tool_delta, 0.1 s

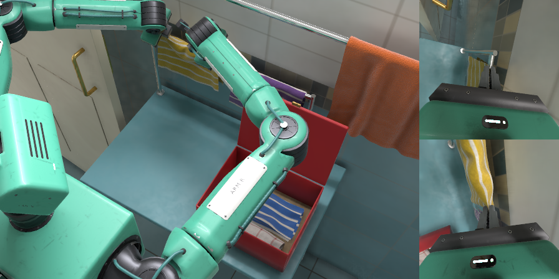R 5 998 997, 16 86 49, 44 -50 74, 3. L -174 1004 1108, -4 82 57, 44 -50 75, 3. Base. Camera 1328, -1 82 57, 100 1 0

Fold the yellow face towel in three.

R499490501500500500502 L502490501500500500497 B500500500
